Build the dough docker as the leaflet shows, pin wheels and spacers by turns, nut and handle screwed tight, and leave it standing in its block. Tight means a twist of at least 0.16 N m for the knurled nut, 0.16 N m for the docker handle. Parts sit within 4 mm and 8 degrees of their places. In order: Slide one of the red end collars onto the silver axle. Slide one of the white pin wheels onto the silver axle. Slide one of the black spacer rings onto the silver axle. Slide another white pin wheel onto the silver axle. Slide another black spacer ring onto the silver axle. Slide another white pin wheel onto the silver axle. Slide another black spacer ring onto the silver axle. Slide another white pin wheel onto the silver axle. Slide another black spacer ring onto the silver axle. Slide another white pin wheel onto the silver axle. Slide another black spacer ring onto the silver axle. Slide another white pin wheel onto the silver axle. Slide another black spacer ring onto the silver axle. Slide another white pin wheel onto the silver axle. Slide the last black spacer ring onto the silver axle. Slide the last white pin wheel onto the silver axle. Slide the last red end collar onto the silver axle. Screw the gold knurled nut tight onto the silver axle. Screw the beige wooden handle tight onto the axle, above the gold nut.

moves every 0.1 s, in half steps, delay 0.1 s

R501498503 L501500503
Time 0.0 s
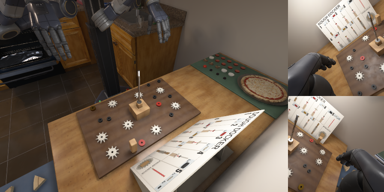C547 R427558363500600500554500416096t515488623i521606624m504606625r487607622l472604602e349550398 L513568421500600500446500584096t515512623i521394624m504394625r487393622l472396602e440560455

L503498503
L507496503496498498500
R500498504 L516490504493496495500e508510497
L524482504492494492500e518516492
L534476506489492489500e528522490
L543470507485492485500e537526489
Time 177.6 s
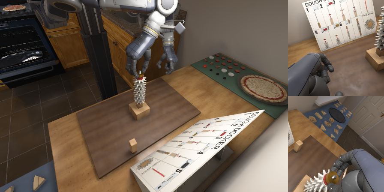C547 R496577357500600500421500439020t515529624i524566625m506563624r490543556l478542551e441517371 L526608401466591478445500583029t516484607i516422608m506456574r490460566l478461559e546558512

R497498501500490500500t500499500i501500500m500500501
R496498500500476500500t500498500i500501500m500502500e486500487
R496500500500456500500t500497500i500503500m500503500
R496500500501430498500t500497500i500504500m500504500e454500461
R496498500501406498500t500495500i500505500m500506500r500498503l501498502e434510446
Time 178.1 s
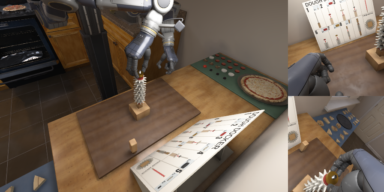C547 R496577357499600500430500428024t515527624i524568625m506565625r490543556l478542551e437516368 L526608401466591478445500583029t516484607i516422608m506456574r490460566l478461559e546558512

R496498500500394500500t500497500i499502500m500505500r500497504l500499503e422516443
R495498502500392500500r500498507l501498506e414518446
R497500503501392498500l500499504e407532447
R497500501501394498500r500500504e403544452
R496500500500396500500l500500502
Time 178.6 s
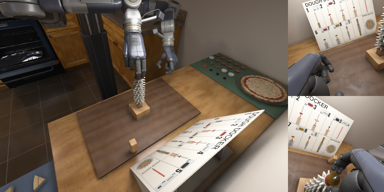C547 R495577357500600500516500401034t515522624i524572625m506571625r490540562l478540555e415520353 L526608401466591478445500583029t516484607i516422608m506456574r490460566l478461559e546558512

R496500500500396500500r500500502
R496500500503402499500r500500502e431556479
R496500498503410499500l501500501
R498500499503414499500
R498500499500414500500e494558493
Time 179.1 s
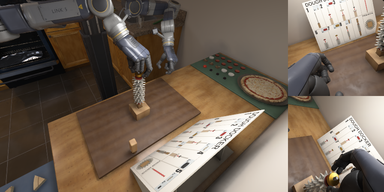C547 R495577357500600500594500466034t515522624i524572625m506572625r490540566l478540558e394534346 L526608401466591478445500583029t516484607i516422608m506456574r490460566l478461559e546558512

R498500499500412500500l500499501
R497502501500410500500e533534499 Le502500496
R499502502500408500500
R500498500500404500500e575516508
R499500502500396500500
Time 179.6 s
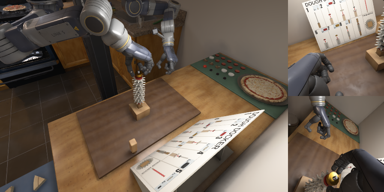C547 R495577356500600500588500548034t515522624i524572625m506572625r490540566l479539560e400546345 L526608401466591478445500583029t516484607i516422608m506456574r490460566l478461559e546558512

R499498502500402500500e599490523
R499498502500420500500
R497498501498446499500
R496500500498476499500
hold
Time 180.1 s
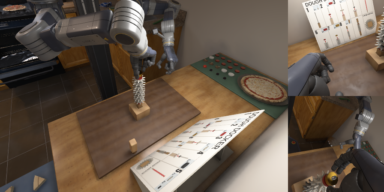C547 R496577356500600501527499596034t515522624i524572625m506572625r490540566l479539560e422545351 L526608401466591478445500583029t516484607i516422608m506456574r490460566l478461559e546558512

hold
hold
hold
Rt500503500i500496500m500497500
R497498503500502500500t500511500i500488500m500489500
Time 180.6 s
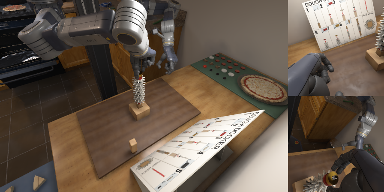C547 R495577356500600500525500597034t515522624i524572625m506572625r490540566l479539560e422545351 L526608401466591478445500583029t516484607i516422608m506456574r490460566l478461559e546558512

R497498503500506500500t500511500i500488500m500489500
R496500500500512500500t500503500i500499500m500498500
R496500500500528500500t501507498i499498498m500502499r500500499l500501499e470506489
R497500501500550500500t502515495i498494497m500498497r500500497l501500497
R496500500500576500500t504519493i498490496m499493496l501501497e424508479
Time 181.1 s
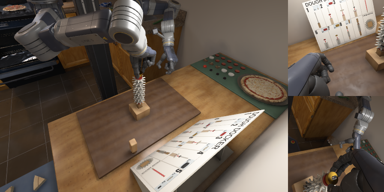C547 R495577356500600500533500595023t514527625i524566626m506564625r490540566l479539560e419545350 L526608401466591478445500583029t516484607i516422608m506456574r490460566l478461559e546558512

R495500502500596500500t504515495i499491497m499494498r500500497
R495498502500602500500t504516495i499489497r500500497l501501497e409492485
R497498503499600497500
R498498504499596497500t504518495i498488497m500493498r500500497l500500498e446454499
R498498504501590498500i498487497m500492498r500501497l500500498
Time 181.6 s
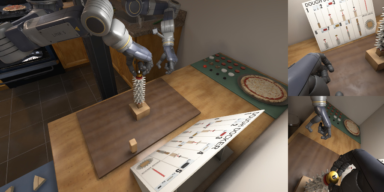C547 R495577356499600500591501542020t514530623i524566625m506564624r490540562l479540555e397544345 L526608401466591478445500583029t516484607i516422608m506456574r490460566l478461559e546558512

R497498501500586500500
R497500501500586500500t504519494r500501497l500501498
R498500504500588500500e536470507
R498500504500594500500e563496505
R501500503500604500500i498488496m500494497r500501499l500501499
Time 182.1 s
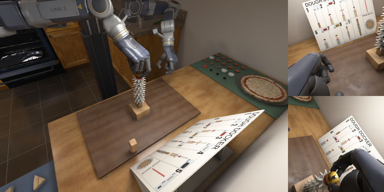C547 R495577356500600500591500459020t514529624i524565626m506563624r490541558l479541552e396530347 L526608401466591478445500583029t516484607i516422608m506456574r490460566l478461559e546558512

R501500503500608500500
R501500503499610502500e604470536
R499500502499610502500t505520494r499501499e603474544
R499500502499608502500e598492546
R498500504501608503500e590488554
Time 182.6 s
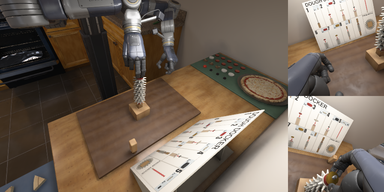C547 R495577356501600500505500400020t514529624i524565625m506563624r490542556l478542551e421524354 L526608401466591478445500583029t516484607i516422608m506456574r490460566l478461559e546558512

R498500504502608501500e581480560
R497500501500594500500e564472560
R497500501502572501500e548468555
R497498501502542501500e530480537
hold
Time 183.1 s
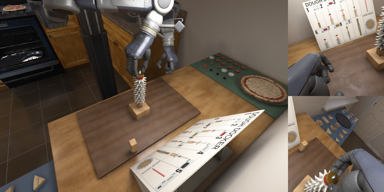C547 R496577357500600499429500430020t514529624i524565625m506563624r489542556l478542551e439518369 L526608401466591478445500583029t516484607i516422608m506456574r490460566l478461559e546558512

Rt504515495i498490497m500497499
Rt504514496i498491497
Rt503512497i499492498m500498500 L497498501
R497500501500496500500t501505499i500496499m500499500
R497500501500490500500t499500500i501500500m500500499
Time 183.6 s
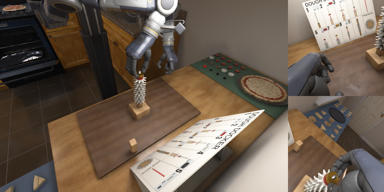C547 R496577357500600500421500439020t515529624i523565625m506563624r489542556l478542551e441517371 L526608401466591478445500583029t516484607i516422608m506456574r490460566l478461559e546558512

R497500501501476498500t500498500i500501500m500501500e486498487
R497500501501456498500t500497500i500503500m500503500e473498477
R496500500500430500500t500496500i499504500m500504500e455502463
R496498500500406500500t500496500i499504500m500506500r500500503l501498502e437508449
R495498502501394498500t500497500m500505501r500499504l501497503e421510445
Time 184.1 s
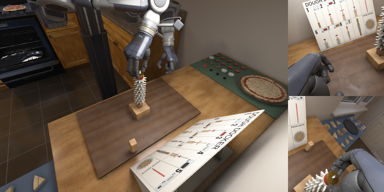C547 R496577357500600500447500415027t515525624i524569626m506566624r489542556l478542551e434516365 L526608401466591478445500583029t516484607i516422608m506456574r490460566l478461559e546558512

R495498502501392498500i500501500r501497504l501498506e412518445
R495500502500392500500r500499505l500499504e408538446
R497500501500394500500r500500504
R498500499501396498500r500500504l500500502
R496498500501396498500r500500502
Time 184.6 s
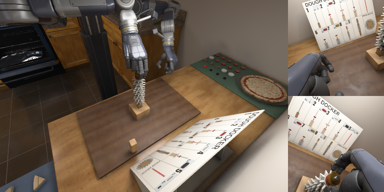C547 R495577357499600500545500411034t515523624i524571626m506571625r490541563l478539557e410523351 L526608401466591478445500583029t516484607i516422608m506456574r490460566l478461559e546558512

R496500500500402500500r500500502l501500502e429554478
R496500498500410500500
R498500499503414499500
R498500499503414499500l500500501e496558494
R498500499500412500500
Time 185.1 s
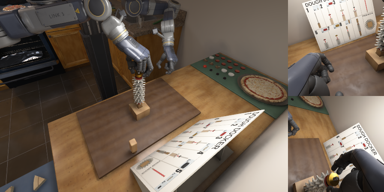C547 R495577357500600500598500482034t515522624i524571626m506571625r490541566l479539559e393538345 L526608401466591478445500583029t516484607i516422608m506456574r490460566l478461559e546558512

R497500501500410500500e533536499 Le502498496
R497500501500408500500
R499500502500404500500e575516508
R499502502500396500500
R500500500500402500500
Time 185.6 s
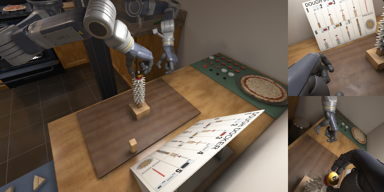C547 R495577356500600500577500564034t515522624i524571626m506571625r490541566l479539560e404547346 L526608401466591478445500583029t516484607i516422608m506456574r490460566l478461559e546558512

R499498502500420500500e586480528 Le501502498
R497498503498446499500
R495498502498476499500
hold
hold
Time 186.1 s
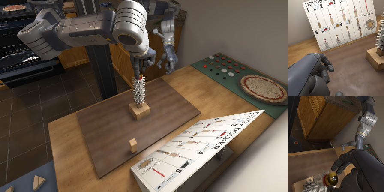C547 R496577357500600501525499597034t515522624i524571626m506571625r490541566l479539560e422545351 L526608401466591478445500583029t516484607i516422608m506456574r490460566l478461559e546558512

hold
hold
Rt500503500i500496500m500497500
R497498501499502502500t500511500i500487500m500488500
R497498501500506500500t500511500
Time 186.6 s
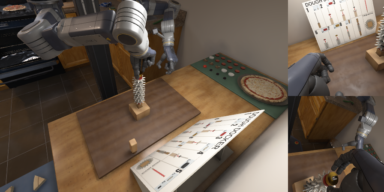C547 R495577356500600500525500597033t515523624i524571626m506571625r490541566l479539560e422545351 L526608401466591478445500583029t516484607i516422608m506456574r490460566l478461559e546558512

R497500501500512500500t500504500i500493499m500495500
R496500500500530500500t501506498
R496500500500550500500t503515496i498493497m500496497r500500498l500501498
R496500498498576499500t504523493i498489497m500492496r500500497l501500497e422512478
R496500500498596499500t504524493i498487496m500490496l501501497e404498476
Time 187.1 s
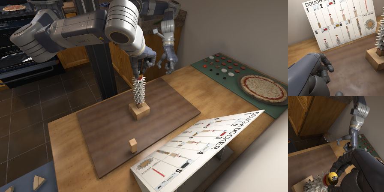C547 R495577356499600500547500588022t514526625i524564626m506563626r490541565l478539559e415547349 L526608401466591478445500583029t516484607i516422608m506456574r490460566l478461559e546558512

R495500502501602498500r500500497l501501497
R497500503501600498500i497486496r500500497
R497500503501594498500l500500498e446456499
R498500504500590500500r500500497l500500498
R498500504500588500500
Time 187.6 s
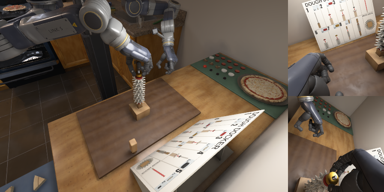C547 R495577356500600500599500516020t514528624i524564626m507563625r490541561l479540555e394541345 L526608401466591478445500583029t516484607i516422608m506456574r490460566l478461559e546558512

R498500504500586500500r500501497l500501498
R497500503500586500500e536472507
R498500504497594501500e561496504
R499500502499604502500t505523492r500501498l500501498
R499500502500608500500
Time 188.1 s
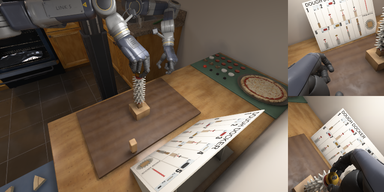C547 R495577357500600501577500436020t514527624i524564626m506563625r490541557l478541552e400530347 L526608401466591478445500583029t516484607i516422608m506456574r490460566l478461559e546558512

R501500503499610502500e604470536
R501500503499610502500e607472545
R501500503499608502500
R499500502499608502500e592486554
R499500502501608503500e584470564
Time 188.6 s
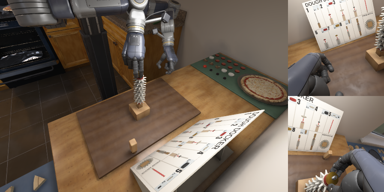C547 R495577356501600500484500401020t514528624i524564626m506563625r490542556l478542551e425525356 L526608401466591478445500583029t516484607i516422608m506456574r490460566l478461559e546558512

R499500502501592503500e566472560
R499500502501570503500e548474555
R499500502500542500500e529480539
R497498501501516498500
hold
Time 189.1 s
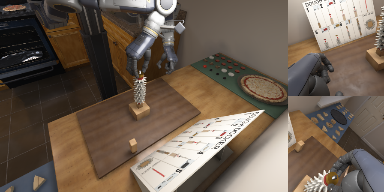C547 R496577356500600499422499438020t514528624i524564626m506562625r490542556l478542551e440517370 L526608401466591478445500583029t516484607i516422608m506456574r490460566l478461559e546558512

hold
R498500504500496500500t504519494i499488496m499493497r500501500
R498500504500488500500t502508499i499495499m500497499
R497500501502470501500t500499500i500501500m500501500r500499500
R497500501502450501500t499498500i499502500m500502500r500499500e472500475
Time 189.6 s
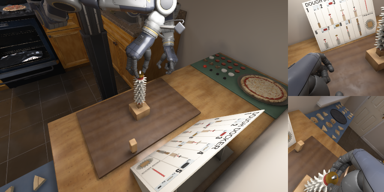C547 R496577357500600499423500436021t516528624i524565626m506562625r490543556l478542551e440516370 L526608401466591478445500583029t516484607i516422608m506456574r490460566l478461559e546558512

R496500500500424500500t498497500i500502500m500503500e450508455
R496500500501404498500t499496500i499503500m500504500e430510444
R497498501501394498500t500495500i500507499m500507500r500499502l500499503
R497498503501392498500t500497500i500506498m500507500r500499506e412518447
R495498502500392500500t500499500i500503499l501498506e407546443
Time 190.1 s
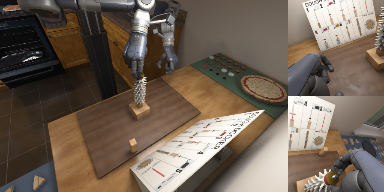C547 R496578357500600500489500401031t515523624i523570627m506568625r490542556l478542551e424517359 L526608401466591478445500583029t516484607i516422608m506456574r490460566l478461559e546558512

R496500500500394500500i500499500m500501500l500499503
R496500498501396498500i500498500r500500502
R496500498501398498500r500500502l500500502
R496500500500404500500
R496500500500410500500r500500502e455554488
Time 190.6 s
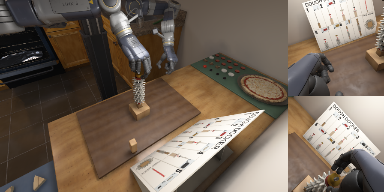C547 R495577357500600500579500439035t515522624i524572625m506572625r491541563l478540556e399529347 L526608401466591478445500583029t516484607i516422608m506456574r490460566l478461559e546558512

R496500498503414499500r500500502l500500502
R498500499502414501500
R498502499500412500500r500500502
R498502499500408500500l501499501e541542500
R498500499500404500500
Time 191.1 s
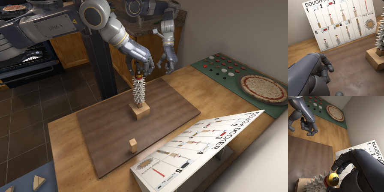C547 R495577356500600500598500519035t515522624i524572625m506572625r490541565l478540559e395545345 L526608401466591478445500583029t516484607i516422608m506456574r490460566l478461559e546558512

R499498502500398500500
R499500502500394500500e594488518
R499500502500408500500
R497498501498428499500
R497498503498456499500e549480519
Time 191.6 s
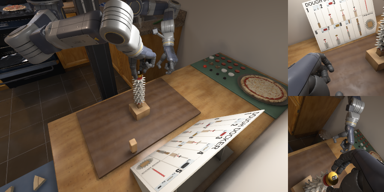C547 R496577356500600501544499590035t515522624i524572625m506572625r491541566l479539560e416546349 L526608401466591478445500583029t516484607i516422608m506456574r490460566l478461559e546558512

R496500500500482500500
R496500500
R496500500
hold
hold
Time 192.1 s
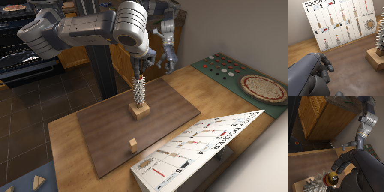C547 R495577356500600501525499597035t515522624i524572625m506572625r491541566l479539560e422544351 L526608401466591478445500583029t516484607i516422608m506456574r490460566l478461559e546558512

R497498501498502499500t500506500i500495500m500494500
Rt500512500i500488500m500488500
R496498500500506500500t500512500i500488500m500488500
R496500500500514500500t501503499i500500499m500500499
R497500501500530500500t502512496i499498498m500500498r499500497l500500498
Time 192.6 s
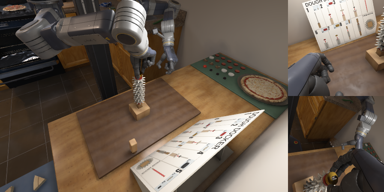C547 R495577356500600500528500596023t514526626i524565626m506563626r491541566l479539560e421544351 L526608401466591478445500583029t516484607i516422608m506456574r490460566l478461559e546558512

R496500500500548500500t503520493i498495497m500496496
R496500500500576500500t503519493i498491497m500492496l501500497e423510476
R495498502500598500500t503519494i498488497m500489496r500500497l501501497
R494498504500602500500i498487497
R497498503499598497500r500500497l500500498e427472493
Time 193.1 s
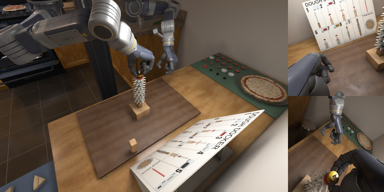C547 R495578356499600500582501558021t514530624i524567625m506565624r490540562l479539556e405546346 L526608401466591478445500583029t516484607i516422608m506456574r490460566l478461559e546558512

R499498502499594497500t504519494i498489497m499491497r500500497l500500498
R498498504501590498500
R498498504500588500500r500501497l500501498e490432509
R498498504500586500500
R498498504500586500500e536472507
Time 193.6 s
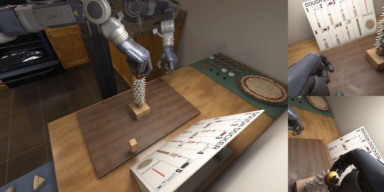C547 R495578356499600500597501475021t514529624i524566625m506564625r490541558l478540553e392533346 L526608401466591478445500583029t516484607i516422608m506456574r490460566l478461559e546558512

R499500502500594500500r500501498l500501498e561498504
R499500502500604500500
R501498503500610500500
R501500503500610500500r500501499e604472536
R499500502499610502500e603476544
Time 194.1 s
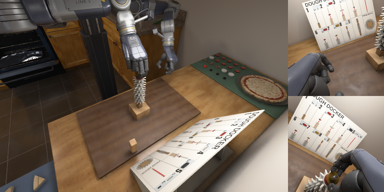C547 R495578357500600500545500411021t514529624i524566625m506564625r490542556l478541551e410527350 L526608401466591478445500583029t516484607i516422608m506456574r490460566l478461559e546558512

R497498501501610503500
R497500501501610503500e591494552
R497500503501608503500e581478560
R497500503500592500500e563474557
R497500503500570500500e547472553
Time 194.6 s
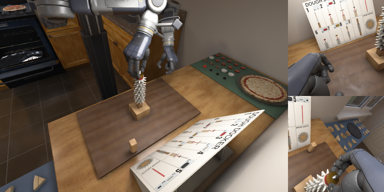C547 R496578357500600500439500421021t514529624i524566625m506564625r490543556l478541551e435522363 L526608401466591478445500583029t516484607i516422608m506456574r490460566l478461559e546558512

R497498503502542501500e528482536
R497498501
hold
hold
R497498503500496500500t504517495i499490497m500493497
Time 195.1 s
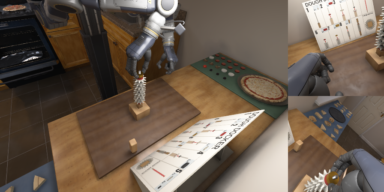C547 R496578356500600500421500439021t514529624i524566625m506564625r490543556l478541551e441518370 L526608401466591478445500583029t516484607i516422608m506456574r490460566l478461559e546558512

R497498503500488500500t502507498i499496499m500497499
R496498500501470498500t500499500i500501500m500501500
R496500500501450498500t499498500i500502500m500502500e469494476
R496500500500424500500t499497500i500503500m500503500e452502460
R496500500500402500500t499497500i500504500m500504500e434512446
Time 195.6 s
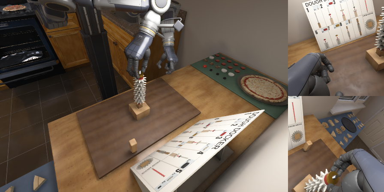C547 R496578357500600500437500423025t515527624i524568625m505565625r490543556l478541551e437516367 L526608401466591478445500583029t516484607i516422608m506456574r490460566l478461559e546558512

R496498500501394498500t499497500i500503500
R496498500501394498500i500501500m500503500r500500501l500500501e412518447
R495498502500394500500t500498500r500499502e408542446
R497500501500392500500r500499504l500499503
R497500501501394498500m501501500r500497504l501497504
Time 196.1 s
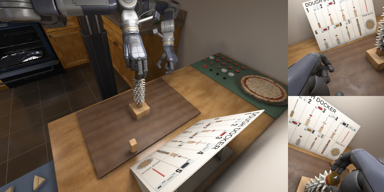C547 R495578357499600500540501408032t514523624i524571625m505570625r490542557l478541552e414521353 L526608401466591478445500583029t516484607i516422608m506456574r490460566l478461559e546558512

R496500500501398498500r500499506l501498505
R496500500501404498500l501500503
R496500498500410500500r500501503l500501503
R499500497502414501500r500500502l500500502e480558491
R498500499502414501500r500500502
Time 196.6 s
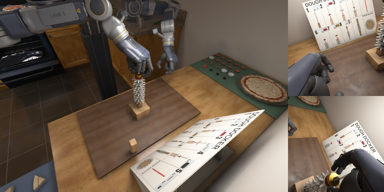C547 R495577357499600500597501477033t514523624i524571625m506571625r490541564l479540558e394536346 L526608401466591478445500583029t516484607i516422608m506456574r490460566l478461559e546558512

R497500501501412498500l500500501
R497502501500408500500e541542500
R498500499500404500500
R500498500500400500500l501500501e580514512
R499500502500394500500e596488519
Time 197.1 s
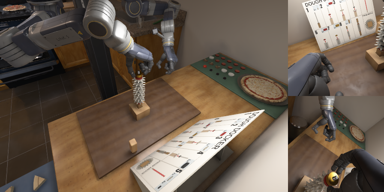C547 R495577356500600500580500560033t514523624i524571625m506571625r490541565l478539559e401548346 L526608401466591478445500583029t516484607i516422608m506456574r490460566l478461559e546558512

R498500504500406500500
R499498502498428499500e578476527
R497498501498456499500
hold
hold
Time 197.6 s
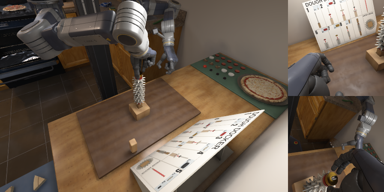C547 R496577356500600501525499597033t514523624i524571625m506571625r490541566l479539560e422544351 L526608401466591478445500583029t516484607i516422608m506456574r490460566l478461559e546558512

R494500499500500500500
hold
Rt501505500i500494500m500495500
Rt501511500i500488500m500489500
R497498501498502499500t501511500m500489500
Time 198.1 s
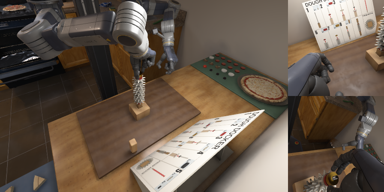C547 R495578356500600501525499597028t515525624i524568625m506569625r490541566l479539560e422545351 L526608401466591478445500583029t516484607i516422608m506456574r490460566l478461559e546558512

R497498501498506499500t500501500i499500500m500501500
R496500500500516500500t501509497i498498498m500501499r500500498l500500498
R496500500500534500500t502518494i498494497m499497497r500500497
R496500500500554500500t503516495i499492497l500500497e445510481
R496498500500580500500t503515496i499489497m500492497r500500497
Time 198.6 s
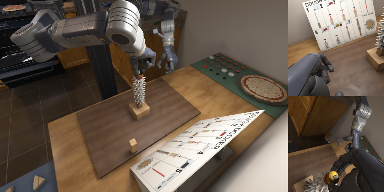C547 R495578356500600500539500592021t514529624i524566625m506565625r490541564l479539558e418546349 L526608401466591478445500583029t516484607i516422608m506456574r490460566l478461559e546558512

R496498500500600500500t503514496m500493498r500500497l501500498e409500479
R497498503501602498500t503516495i498488497m500492498l501501498
R497498503499598497500t504519494i498488497r500500497l501501498e431466494
R498498504498594499500t504520494m500492497l500500498
R498498504500590500500r499500497l500500498
